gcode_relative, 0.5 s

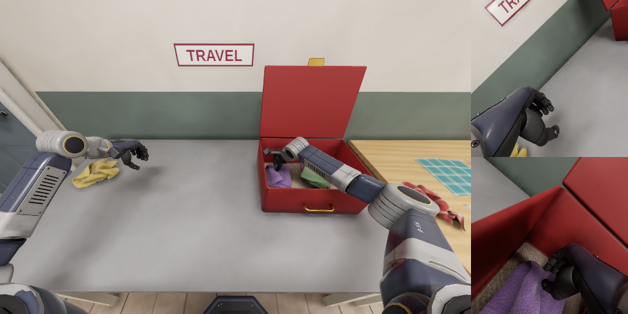R 674 -209 835, -1 0 -100, 100 0 -1, 17, tips 14 31 124, 21 63 126, 3 63 126, -13 63 122, -28 66 110. L 554 368 982, 13 -4 -99, -96 25 -14, 30, tips 15 -24 124, 21 -69 126, 4 -69 125, -13 -70 122, -28 -72 109. Base. Head 0 42. Camera 118 1 1405, 74 0 -67, 0 -100 0

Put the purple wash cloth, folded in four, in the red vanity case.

T1 G91 G1 X-0.9 Y0.3 Z-0.1 A0.0 B0.0 C0.0 S30.9
T1 M100 (thumb) 1.3 -3.2 -0.3
T1 M100 (index) 0.0 -0.6 -0.3
T1 M100 (middle) 0.9 0.5 -1.0
T1 M100 (ring) -0.2 2.8 -0.6
T1 M100 (little) 0.7 0.9 -0.6
T2 G91 G1 X0.0 Y0.0 Z0.0 A0.0 B0.0 C0.0 S30.1
